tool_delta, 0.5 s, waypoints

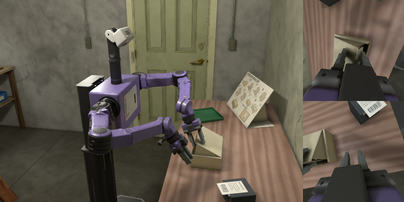R 156 788 1174, 55 83 -11, -30 8 -95, 26. L 224 786 1321, 34 90 -28, -88 41 25, 45. Base. Camera 1736, -1 38 93, 100 3 0

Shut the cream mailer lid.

R478512543537445546500 L496533518499500500531 B500500500
